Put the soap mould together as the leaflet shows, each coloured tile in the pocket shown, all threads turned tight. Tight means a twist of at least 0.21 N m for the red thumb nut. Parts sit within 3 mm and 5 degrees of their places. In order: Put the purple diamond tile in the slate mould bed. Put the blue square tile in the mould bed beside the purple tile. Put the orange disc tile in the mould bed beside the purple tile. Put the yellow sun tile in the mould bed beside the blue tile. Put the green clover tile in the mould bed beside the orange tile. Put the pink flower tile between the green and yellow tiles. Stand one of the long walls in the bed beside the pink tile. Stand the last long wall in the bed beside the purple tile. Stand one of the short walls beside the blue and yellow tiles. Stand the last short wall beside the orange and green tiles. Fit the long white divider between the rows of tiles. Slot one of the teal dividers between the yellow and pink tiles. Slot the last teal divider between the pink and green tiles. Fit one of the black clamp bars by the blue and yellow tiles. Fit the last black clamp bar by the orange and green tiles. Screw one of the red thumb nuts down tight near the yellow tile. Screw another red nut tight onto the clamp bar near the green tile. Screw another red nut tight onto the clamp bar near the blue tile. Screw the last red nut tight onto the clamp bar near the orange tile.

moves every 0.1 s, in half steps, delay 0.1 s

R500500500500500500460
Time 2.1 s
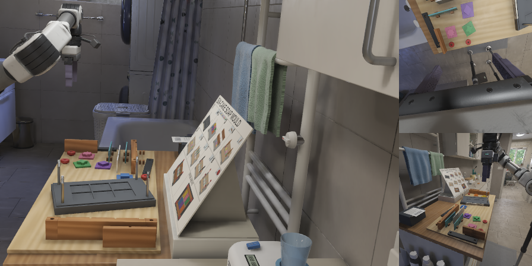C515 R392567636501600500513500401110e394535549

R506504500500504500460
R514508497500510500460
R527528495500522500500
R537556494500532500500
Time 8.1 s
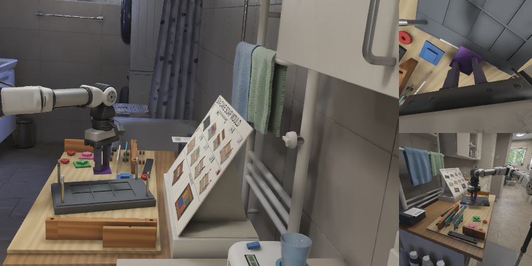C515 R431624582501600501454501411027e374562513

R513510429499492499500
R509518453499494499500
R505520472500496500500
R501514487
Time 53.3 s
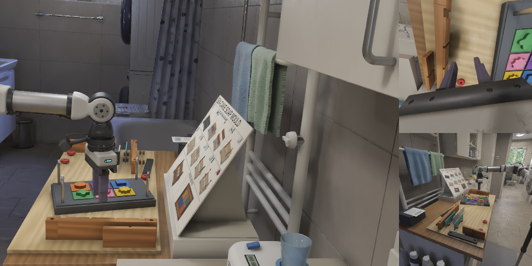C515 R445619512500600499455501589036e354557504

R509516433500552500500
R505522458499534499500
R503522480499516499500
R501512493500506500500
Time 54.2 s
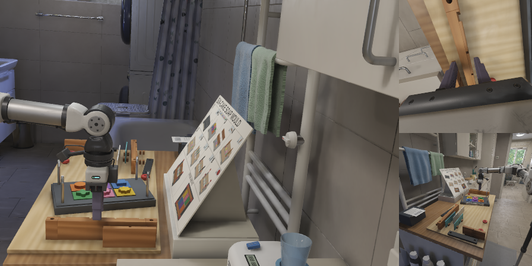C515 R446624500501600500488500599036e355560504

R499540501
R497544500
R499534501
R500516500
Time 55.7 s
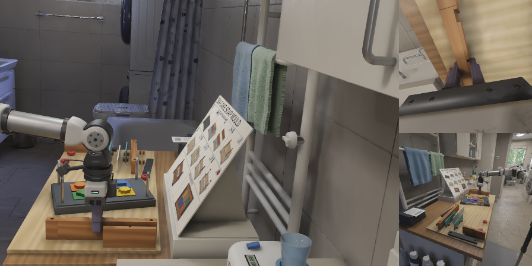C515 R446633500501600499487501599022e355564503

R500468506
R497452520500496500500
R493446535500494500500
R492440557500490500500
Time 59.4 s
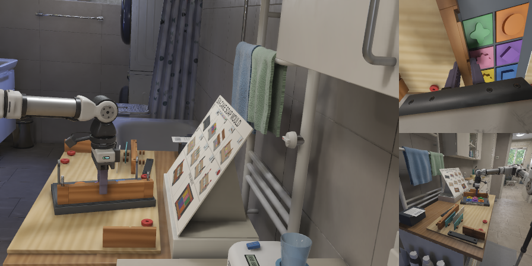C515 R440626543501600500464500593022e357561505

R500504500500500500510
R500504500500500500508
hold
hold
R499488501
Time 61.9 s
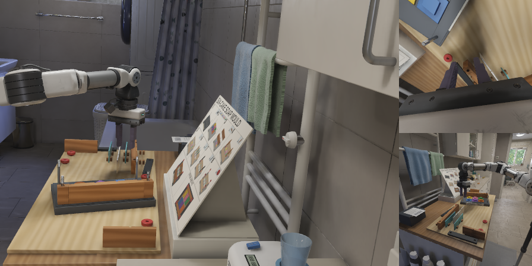C515 R446612609501600500403501526036e394555534

R510524605501456499500
R508526589501462499500
R506530573501470499500
R505532552500480500500
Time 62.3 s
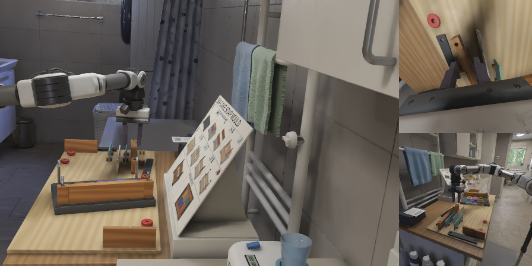C515 R448617630501600500400501495036e404559550

R505532532499488499500
R502524516501494499500
R500512506501498499500
hold
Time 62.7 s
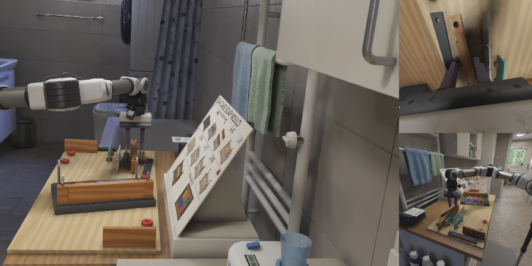C515 R449623638501600500401501484036e408562557

hold
R501516499
R501534499
R499546499
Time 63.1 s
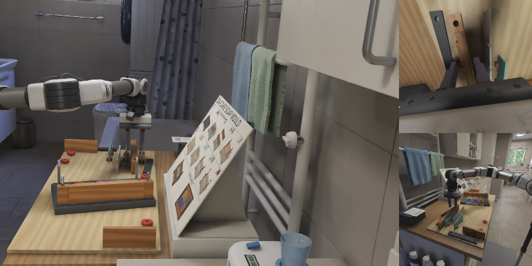C515 R449625639502600500401502484036e408563556

R499542499
R500526500
hold
hold
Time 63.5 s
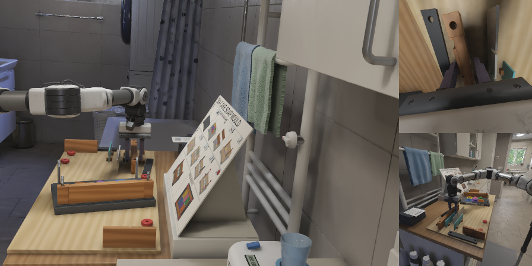C515 R449633638501600500401501484036e409567556

R500498500500500500464
hold
R500500500
hold
hold
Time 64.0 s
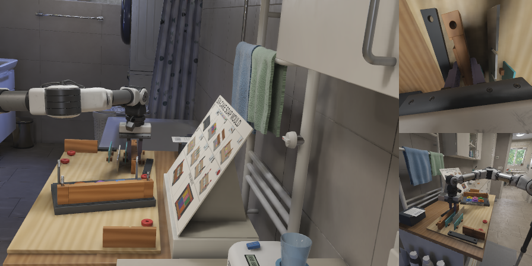C515 R449633638501600500401501484022e409567556

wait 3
R500484500
R499466499
R497448494500504500500
R494440486500508500500
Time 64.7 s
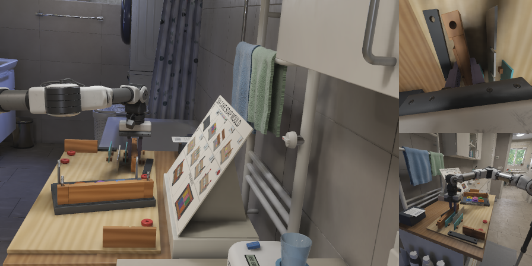C515 R449630638501600500401501484021e408565556

R491440477501514501500
R488446469501518501500
R484452462500522500500
R480456455500526500500
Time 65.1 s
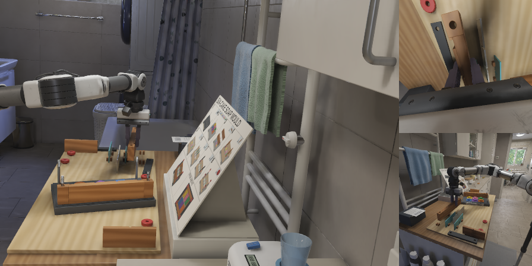C515 R447618634501600500400501493021e406559552

R475462445500532500500
R472468437500538500500
R469474428500542503500e457484438
R467476420500546503500e448486433
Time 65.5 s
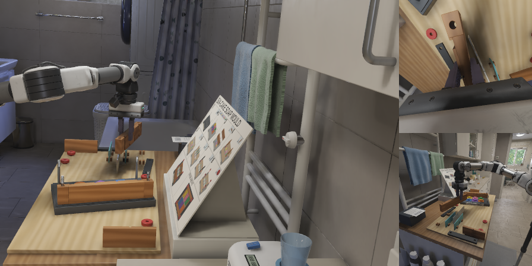C515 R442610623502600500401502515021e399553542

R461478411500552500500
R458478406500558500500
R456480401500560500500
R458482400501558501500
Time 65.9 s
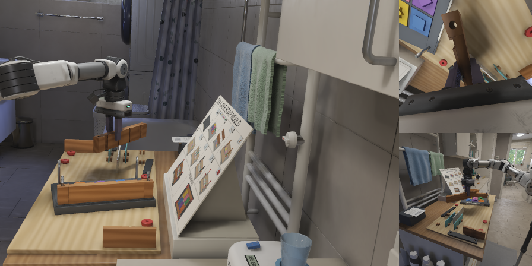C515 R434605605502600500414501550021e386549527

R456484401501558501500
R458488403499558501500
R462494416499552501500
R469502428500542500500e436516460
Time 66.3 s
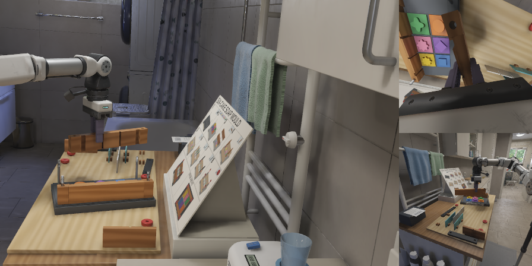C515 R425602584501600500442501582021e366545514

R478512451500528500500e461540465
R488518469500518500500e480536478
R496512487
R499504496
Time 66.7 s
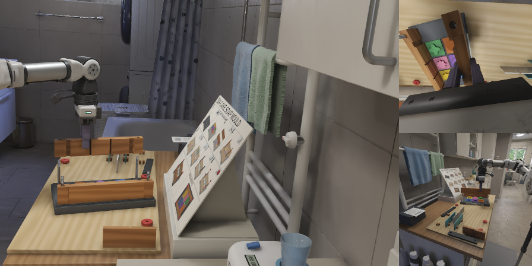C515 R420604573501600500463500593021e357550507

hold
hold
R501502501501500499500
R501508501
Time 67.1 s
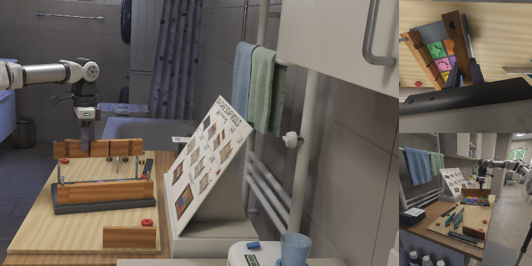C515 R420605572501600500464501593021e356551507

R500510500500500497500
R499510501
R499514501
R500522500
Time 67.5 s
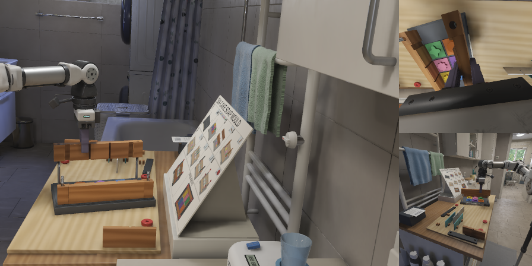C515 R420607572502600500464501593021e356552507

R500532500
R500540500
R501546501
R500550500
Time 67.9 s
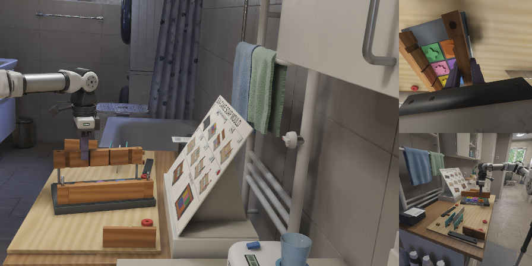C515 R420614572502600500464501593021e357554506

R500550500
R500546500
R500532500
R500518500
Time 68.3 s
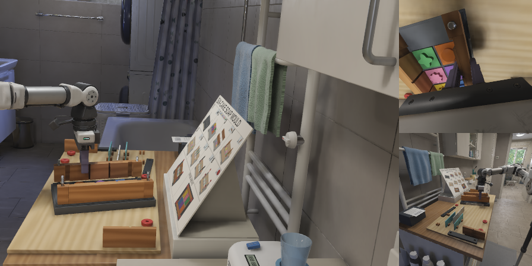C515 R420624572502600500463501593021e358559505

hold
hold
R500504500500500500510
R500504500500500500509
hold
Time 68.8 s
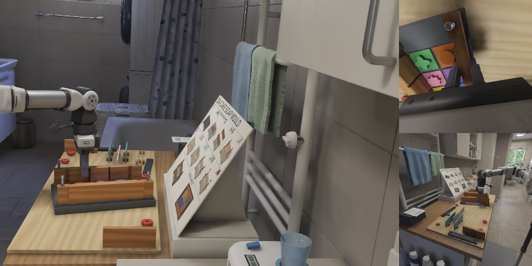C515 R420626572502600500463501593021e358560505

hold
hold
hold
R500496500
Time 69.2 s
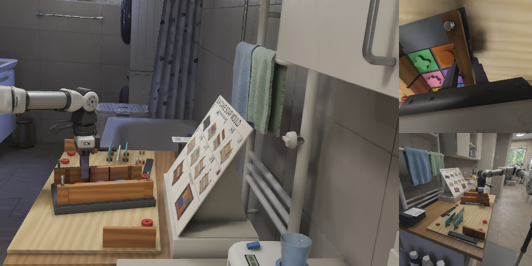C515 R420627573502600500463501593030e359560505

R500482500
R500466500
R500456497
R504454493
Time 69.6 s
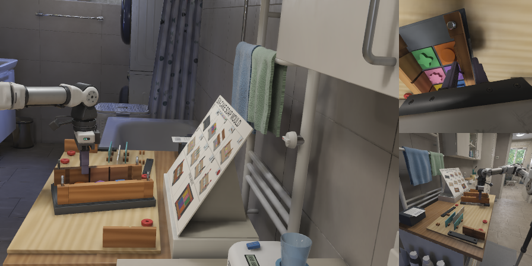C515 R420622573502600500463501593030e358558505

R511464480500502500500
R521474464500504500496
R533482446500506500500
R543488430500506500500
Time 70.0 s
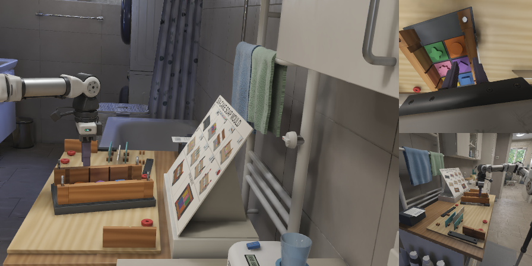C515 R423615567502600500465501594030e356555505

R549496416500508500500
R553498409500508500500
R555500406500508500500
R555504406500508500500
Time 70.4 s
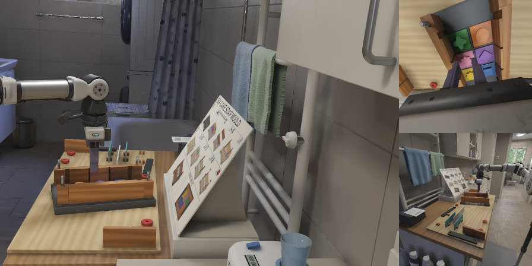C515 R433614549501600500470501596026e354557504

R557506407500508500500
R557506407499508499500
R557506407499508499500
R555506406499508499500
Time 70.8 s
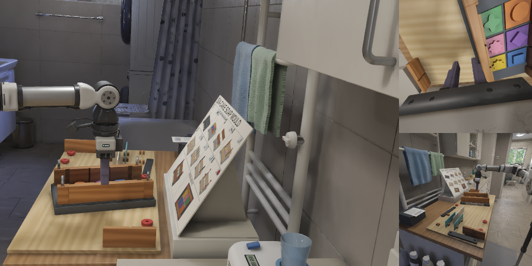C515 R445615530501600500476500597026e356559505

R557508407499508499500
R558510406497508500500
R557514407499508501500
R554516410500508500500
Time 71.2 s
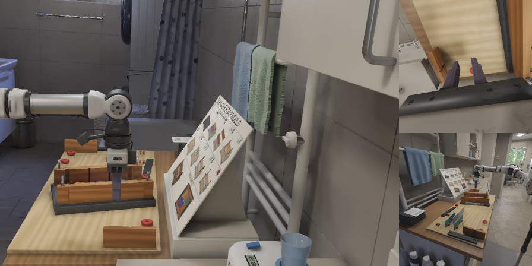C515 R457616510500600500482500598026e364562507

R550520420499508499500
R542522434
R531526454499504499500
R519526471
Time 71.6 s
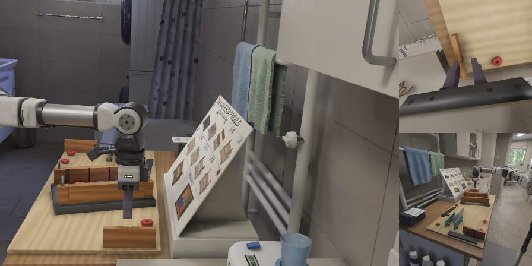C515 R465621495500600500486500599026e376566514

R510518487
hold
hold
hold
